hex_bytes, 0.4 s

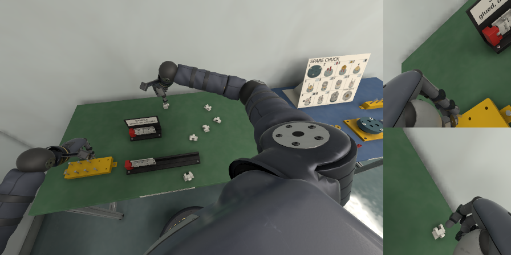R -153 488 544, 3 100 2, -62 0 79, 33, tips 15 14 124, 15 80 125, 7 43 74, -10 40 66, -22 39 60. L -439 561 265, -5 100 1, 16 2 -99, 0, tips 15 -37 125, 24 -48 125, 7 -53 126, -10 -40 60, -21 -41 54. Base. Head -39 54. Camera 651, 0 81 59, 100 0 0

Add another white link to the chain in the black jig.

607AF9A097B8A50C58A748008008008008008008008008008008008008008008007FF8007F3800800800FFF800800800800800800800800800800800800800800800800800800800800
